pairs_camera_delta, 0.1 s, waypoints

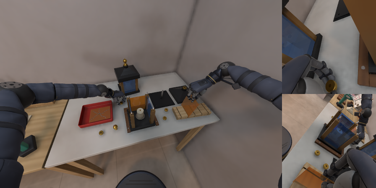R 318 34 590, -4 71 70, -99 9 -15, 0, tips 15 37 124, 24 50 126, 6 51 124, -10 40 61, -21 40 55. L -155 68 748, -1 71 70, -63 54 -55, 18, tips 15 -31 124, 24 -63 125, 6 -64 125, -10 -43 55, -22 -42 51. Base. Head 0 45. Camera 590, 0 -71 -71

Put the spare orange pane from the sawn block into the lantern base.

R: position x=+0 y=-30 z=-31 rotation rx=+0.5 ry=+0.3 rz=-0.4 thumb thumb_x=+1 thumb_y=+10 thumb_z=-3 index index_x=-1 index_y=-5 index_z=-2 middle middle_x=+0 middle_y=-3 middle_z=-2 ring ring_x=+0 ring_y=+0 ring_z=-3 little little_x=+0 little_y=+0 little_z=-2 | L: position x=+0 y=-1 z=-1 rotation rx=+0.1 ry=+0.0 rz=-0.7 grip=-14 thumb thumb_x=+1 thumb_y=-16 thumb_z=-5 index index_x=-2 index_y=+9 index_z=-3 middle middle_x=+0 middle_y=+9 middle_z=-3 ring ring_x=+0 ring_y=+0 ring_z=+0 little little_x=+1 little_y=+1 little_z=+1 | head pan=+0.4 tilt=+0.6
